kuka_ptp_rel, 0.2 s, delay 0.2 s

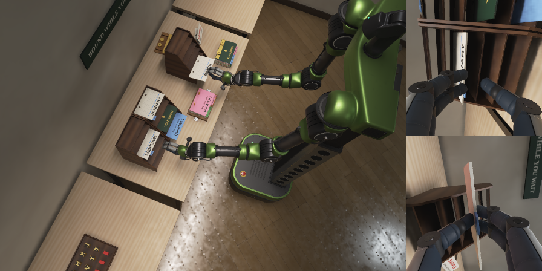R joints -12 -9 89 -20 -33 26, 611 -164 175, 100 -4 0, 0 0 100, 0, tips 0 -6 144, 12 8 146, -12 8 146. L joints 19 9 83 9 -69 -23, 672 358 168, 90 -3 -42, -42 1 -91, 18, tips 0 18 145, 12 -17 146, -12 -17 146. Torso joints 816. Base. Camera 434 808 1723, 5 -35 -94, -94 -32 7

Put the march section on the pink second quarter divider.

R: PTP_REL {A1 -7.84, A2 1.90, A3 -5.45, A4 -9.38, A5 -2.33, A6 14.11}
R: GRIP(0.2)
L: PTP_REL {A1 0.01, A2 0.12, A3 -0.23, A4 0.01, A5 0.07, A6 -0.02}
L: GRIP(18.5)
